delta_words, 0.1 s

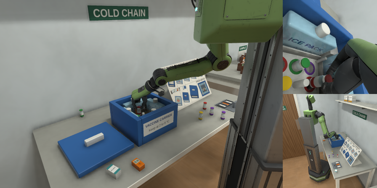R -31 441 867, -6 94 35, -100 -4 -7, 8, tips 15 30 124, 16 60 126, 7 45 62, -10 43 56. Base. Camera 548, -1 39 92, 100 4 0

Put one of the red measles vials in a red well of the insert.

R right 1 down 3 away 1 tipright 1 close 8t501512497i501488496m500500500r500500500 B500500500
